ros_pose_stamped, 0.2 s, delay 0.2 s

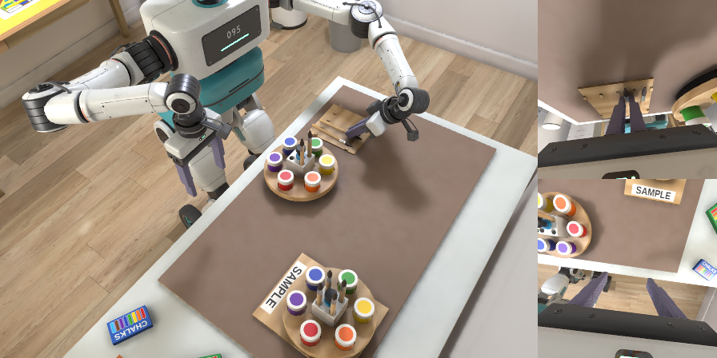R 390 -320 961, 0 0 -100, 14 -99 0, 90. L 458 156 795, -61 -9 -79, 15 -99 0, 9. Base. Camera 1004 -636 1790, -47 39 -79, 70 72 -6
right_pose: {position: {x: 0.3899, y: -0.3202, z: 0.9613}, orientation: {x: 0.997, y: 0.072, z: -0.001, w: 0.000}}
right_gripper: {position: 0.0902}
left_pose: {position: {x: 0.4577, y: 0.1563, z: 0.7949}, orientation: {x: 0.943, y: 0.074, z: -0.323, w: 0.023}}
left_gripper: {position: 0.0093}
base: {forward: 0.0000, left: 0.0000, turn_left: 0.000}

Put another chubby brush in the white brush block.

right_pose: {position: {x: 0.3898, y: -0.3202, z: 0.9613}, orientation: {x: 0.997, y: 0.072, z: -0.001, w: 0.000}}
left_pose: {position: {x: 0.4504, y: 0.1448, z: 0.8363}, orientation: {x: 0.969, y: 0.050, z: -0.241, w: 0.011}}
left_gripper: {position: 0.0003}
